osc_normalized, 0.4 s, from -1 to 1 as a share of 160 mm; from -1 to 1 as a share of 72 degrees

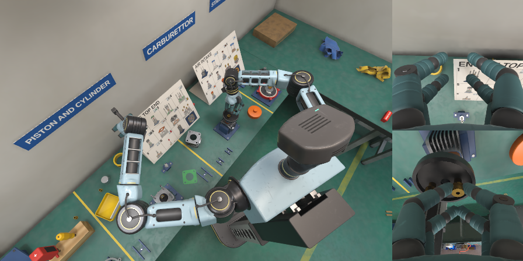R 456 -141 196, -38 -4 -92, 11 -99 0, 9, tips 19 -12 130, 19 13 131, -19 5 127, -19 -5 127. L 585 414 339, 60 23 -77, 36 -93 0, 26, tips 18 21 131, 19 -21 131, -19 -22 131, -19 21 131. Base. Camera 56 337 1144, 38 -22 -90, -49 -87 0

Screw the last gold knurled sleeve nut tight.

[0.037, 0.060, 0.005, -0.003, -0.002, -0.652, 1.00, 0.000, 0.000, 0.000, 0.000, 0.000, 0.000, 0.000, 0.000, 0.000, 0.000, 0.000, 0.000, -0.002, -0.003, 0.002, 0.000, 0.000, 0.000, 0.55, 0.000, 0.000, 0.000, 0.000, 0.000, 0.000, 0.000, 0.000, 0.000, 0.000, 0.000, 0.000, 0.000, 0.000, 0.000]
